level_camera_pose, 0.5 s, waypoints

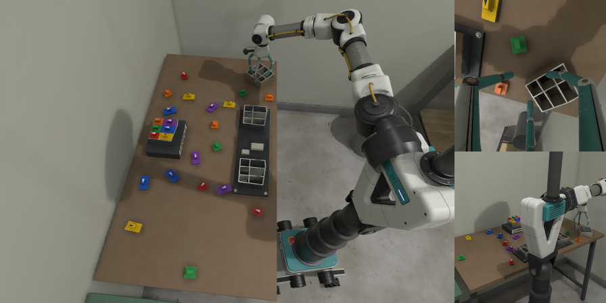R 171 996 1060, 0 100 -1, 31 1 95, 82, tips 0 -48 199, 41 23 199, -41 24 199. Base. Camera 1946, 0 86 50, 100 0 0
R543749515500600499531501595082t500500500i500500500m500500500 B500500500

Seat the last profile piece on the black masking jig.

R544754529500600500571500570082
